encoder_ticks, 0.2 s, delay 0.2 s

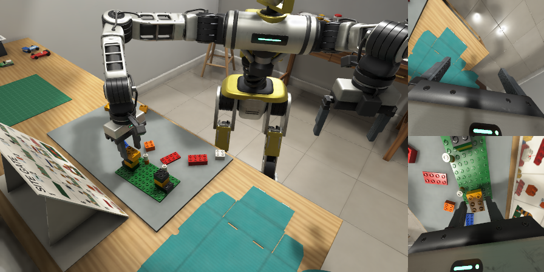R joints 105 65 -116 91 -84 78 -39, 454 -391 99, 0 0 -100, 89 -46 0, 43. L joints 114 30 -99 78 -70 98 -132, 500 157 286, 0 0 -100, 0 100 0, 110. Torso joints 386. Base. Camera 991 -116 661, -75 -7 -66, -13 99 3
3241,2793,729,3086,1089,2932,1607,43,3349,2392,926,2938,1249,3164,545,110,386,0,0,2048

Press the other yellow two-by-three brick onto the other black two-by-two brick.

3310,2954,757,3208,1060,3034,1529,47,3349,2392,926,2937,1249,3164,544,110,386,0,0,2048
